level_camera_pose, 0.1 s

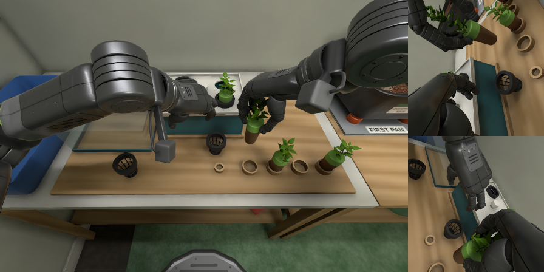R 109 282 255, 0 100 0, -70 0 72, 27, tips 15 24 124, 21 67 126, 4 67 126, -12 62 121, -27 64 110. L -33 320 299, -17 91 37, -91 0 -41, 74, tips 15 -2 125, 24 -91 125, 6 -91 126, -10 -40 66, -21 -40 59. Base. Head 0 41. Camera 1244, 0 79 61, 100 0 0
R527571314500600500430500572027t500500500i500500500m500500500r500500500l500500500 L492580325483591537409500459074t500500500i500500500m500500500r500500500l500500500 B500500500 E500500

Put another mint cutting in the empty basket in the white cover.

R521561322500600499432500573012t500509498i500494499m500496499l500501500 L493586316484591537408500461074l500500501
